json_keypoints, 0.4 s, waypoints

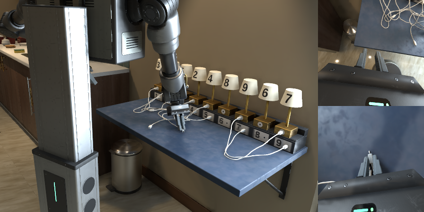R 488 -182 17, -25 -37 -89, -83 56 0, 12. L 411 332 199, 53 -22 -82, -39 -92 0, 25. Base. Camera -753 -725 604, 83 45 -33, 49 -87 3
{"right": {"points": [518.4, -137.2, 123.9, 501.2, -191.0, 16.9, 474.8, -173.2, 16.9]}, "left": {"points": [347.7, 358.9, 297.6, 402.2, 311.6, 199.2, 419.6, 352.9, 199.1]}, "base": [0.0, 0.0, 0.000]}

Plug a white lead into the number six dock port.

{"right": {"points": [505.0, -159.1, 158.0, 496.0, -190.6, 42.2, 479.3, -179.7, 42.2]}, "left": {"points": [347.7, 358.9, 297.7, 402.1, 311.5, 199.2, 419.5, 352.9, 199.2]}, "base": [0.3, 0.0, 0.001]}
